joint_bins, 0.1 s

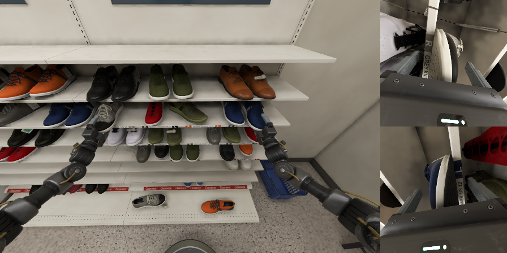R joints 28 47 -51 88 33 -12 -39, 701 -408 1045, 99 2 10, 10 0 -100, 110. L joints 21 51 -38 82 26 -4 -34, 688 508 1045, 100 2 10, -10 0 100, 110. Torso joints 827. Base. Head 0 42. Camera 134 0 1530, 74 0 -67, 0 -100 0

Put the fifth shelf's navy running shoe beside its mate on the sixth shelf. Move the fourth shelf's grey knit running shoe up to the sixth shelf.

129 127 128 126 127 129 128 254 129 127 128 126 127 129 128 255 128 128 128 128 128 128
